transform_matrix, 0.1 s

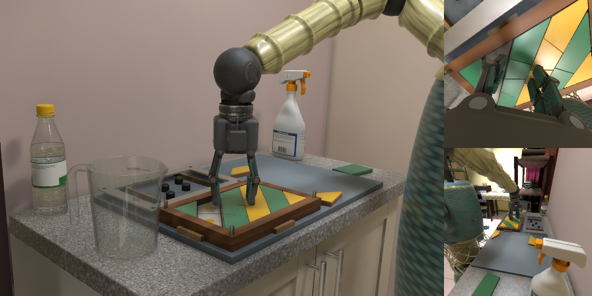R 478 180 59, -1 0 -100, -50 -87 0, 54. Camera -199 655 339, 81 -54 -23, -54 -84 3
matrix: 0.866 -0.500 -0.007 0.478 -0.500 -0.866 0.001 0.180 -0.007 0.003 -1.000 0.059; gripper: 0.054

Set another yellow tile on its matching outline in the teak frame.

matrix: 0.866 -0.500 -0.008 0.479 -0.500 -0.866 0.000 0.180 -0.007 0.004 -1.000 0.062
